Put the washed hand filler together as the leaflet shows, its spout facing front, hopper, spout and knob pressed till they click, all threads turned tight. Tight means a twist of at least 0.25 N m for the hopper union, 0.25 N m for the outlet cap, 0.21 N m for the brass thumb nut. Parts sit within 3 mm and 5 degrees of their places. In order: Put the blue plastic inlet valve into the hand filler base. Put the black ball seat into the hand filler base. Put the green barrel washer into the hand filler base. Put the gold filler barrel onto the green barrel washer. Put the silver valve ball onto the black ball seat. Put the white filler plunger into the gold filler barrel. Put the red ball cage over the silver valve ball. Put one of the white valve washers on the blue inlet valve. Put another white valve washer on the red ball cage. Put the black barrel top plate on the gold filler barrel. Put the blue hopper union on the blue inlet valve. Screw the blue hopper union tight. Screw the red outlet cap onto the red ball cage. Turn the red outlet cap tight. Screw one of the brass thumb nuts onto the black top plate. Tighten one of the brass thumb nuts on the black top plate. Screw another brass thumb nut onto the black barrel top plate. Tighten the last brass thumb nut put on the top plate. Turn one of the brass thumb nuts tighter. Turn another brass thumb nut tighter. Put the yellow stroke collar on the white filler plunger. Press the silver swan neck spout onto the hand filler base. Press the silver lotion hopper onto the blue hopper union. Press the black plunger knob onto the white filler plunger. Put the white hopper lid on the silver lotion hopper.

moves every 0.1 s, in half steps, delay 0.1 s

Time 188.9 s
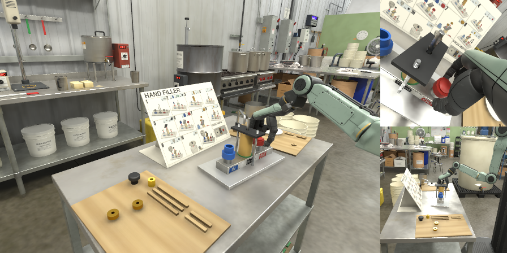C522 R576590447500600500435500576030t520526649i520596650m508552588r487549578e625551346

R442500504i500497500
R440498466t500499500i500499500
R460498445t507508500i500501500
R511500463t507511500
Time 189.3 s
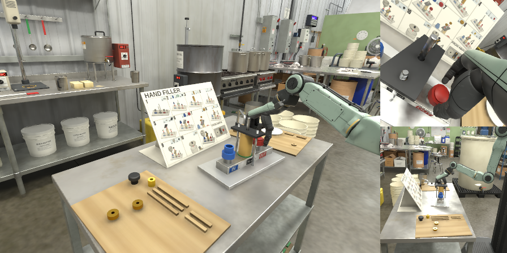C522 R570590448501600499435501576036t514515649i520587650m508552589r487549579e623550350

R558502496
R562502533t500501500
R540502555t499499500
R487502538i500490499
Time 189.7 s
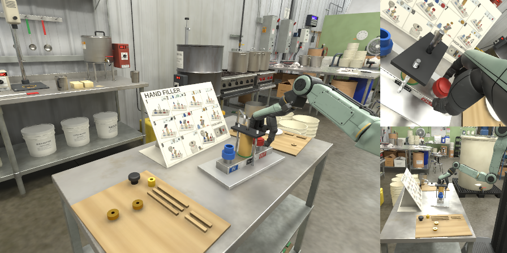C522 R575590445500600501435499576030t521526649i520597651m508552589r487549579e625551346

R442500504i500497500
R438500467r500500501
R460498445i500501500
R511500463t507512500
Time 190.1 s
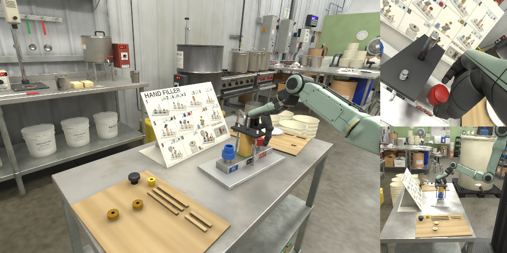C522 R570590448501600499435501576036t514514649i520587650m508552589r487549579e623550350

R558502496
R562500533t500501500
R540502555t499499500
R487502538i500490500
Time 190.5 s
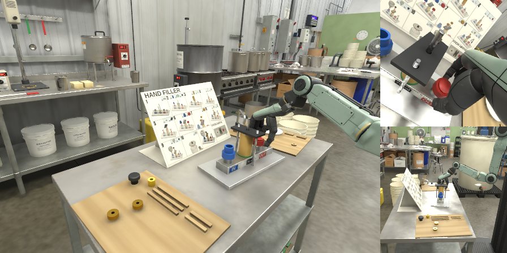C522 R576590447500600500435500576029t521526649i520596650m508552589r487549580e625551346

R442500504i499497500m499500501
R440500466i499500500
R460500445i500501500
R510500462t507512499
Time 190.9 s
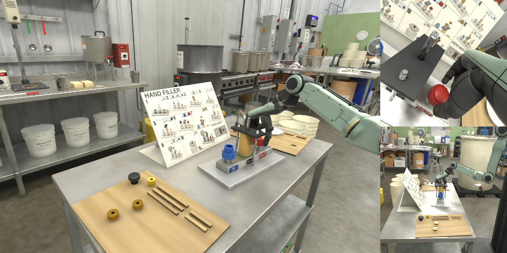C522 R570590448501600499435501576036t514515649i519587650m508552590r487549580e623550350

R557500494t503505499
R562500533t500501500
R540502555t499499500
R487502538i500490499
